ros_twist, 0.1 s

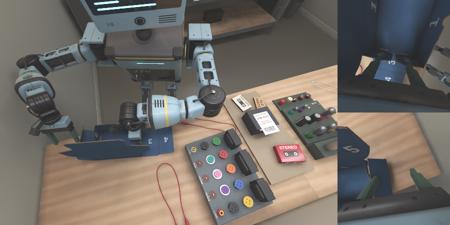R 519 -349 121, 40 7 -91, 15 -99 -1, 86. L 468 -22 89, 1 0 -100, -99 -13 -1, 69. Base. Camera 744 155 795, -50 -6 -86, -6 100 -3

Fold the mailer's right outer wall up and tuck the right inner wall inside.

right_twist: {linear: {x: -0.007, y: 0.121, z: -0.029}, angular: {x: 0.59, y: -0.01, z: 0.28}}
right_gripper: {position: 0.091}
left_twist: {linear: {x: 0.000, y: 0.000, z: 0.000}, angular: {x: 0.00, y: 0.00, z: 0.00}}
left_gripper: {position: 0.069}
cmd_vel: {linear: {x: 0.000, y: 0.000}, angular: {z: 0.00}}
